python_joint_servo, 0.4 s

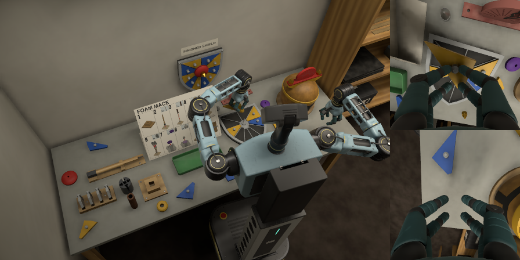R joints 113 119 -105 129 85 -101 -5, 274 -462 134, 0 0 -100, 96 27 0, 22, tips 19 -19 131, 19 19 131, -19 18 131, -19 -19 131. L joints 96 5 -98 72 -81 85 -2, 489 -39 132, -1 0 -100, 37 -93 -1, 11, tips 19 13 131, 19 -14 131, -19 -13 131, -19 13 131. Torso joints 621. Base. Camera -486 485 1515, 54 -15 -83, -28 -96 0
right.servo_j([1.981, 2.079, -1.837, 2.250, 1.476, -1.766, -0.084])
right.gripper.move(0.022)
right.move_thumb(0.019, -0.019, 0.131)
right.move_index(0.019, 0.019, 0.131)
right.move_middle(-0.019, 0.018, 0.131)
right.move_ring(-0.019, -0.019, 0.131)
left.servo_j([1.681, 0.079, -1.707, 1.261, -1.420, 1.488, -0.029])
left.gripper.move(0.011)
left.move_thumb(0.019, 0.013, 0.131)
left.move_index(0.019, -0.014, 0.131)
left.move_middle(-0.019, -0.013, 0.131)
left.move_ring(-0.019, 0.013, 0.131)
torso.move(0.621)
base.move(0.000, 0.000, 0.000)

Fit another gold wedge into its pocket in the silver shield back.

right.move_index(0.019, 0.020, 0.131)
right.move_middle(-0.019, 0.019, 0.131)
left.servo_j([1.611, 0.077, -1.759, 1.257, -1.470, 1.408, 0.034])
left.gripper.move(0.007)
left.move_index(0.019, -0.012, 0.130)
left.move_middle(-0.019, -0.014, 0.131)
left.move_ring(-0.019, 0.014, 0.131)
